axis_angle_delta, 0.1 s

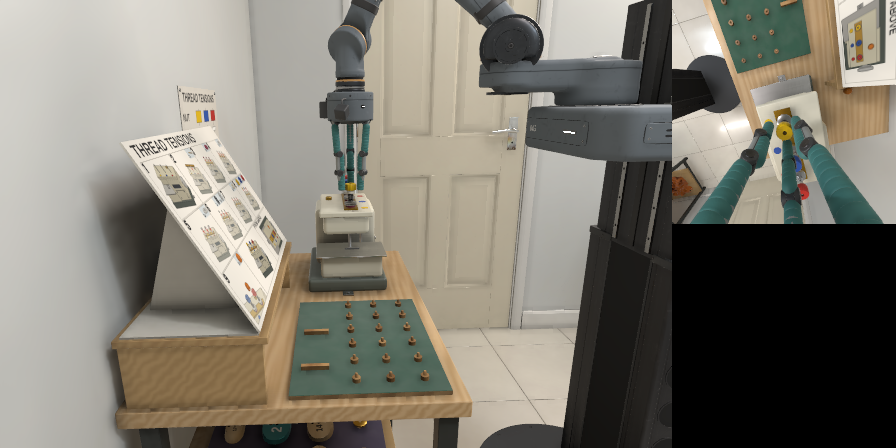R 509 -144 240, 1 0 -100, 88 47 1, 32. Base. Camera 561 832 413, -2 -96 -26, -100 2 -2

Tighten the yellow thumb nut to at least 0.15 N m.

position: 0.0 0.0 0.0; rotation: 0.00 0.00 1.00 27.8
